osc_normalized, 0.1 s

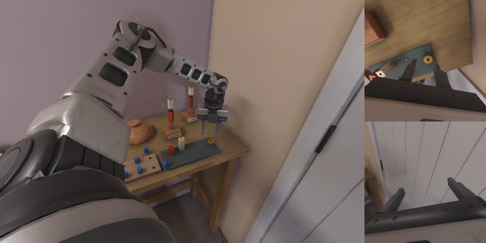R 339 -377 380, 92 35 -18, 39 -81 43, 110. L 481 435 71, 2 2 -100, 70 -71 -1, 44. Base. Head 55 33. Camera 91 73 465, 48 69 -55, 82 -57 0

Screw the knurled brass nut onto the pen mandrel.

[0.000, 0.000, 0.000, 0.000, 0.000, 0.000, -1.00, 0.004, -0.004, -0.045, -0.004, 0.005, 0.002, 0.21, 0.000, 0.000, 0.000, 0.000, 0.000]
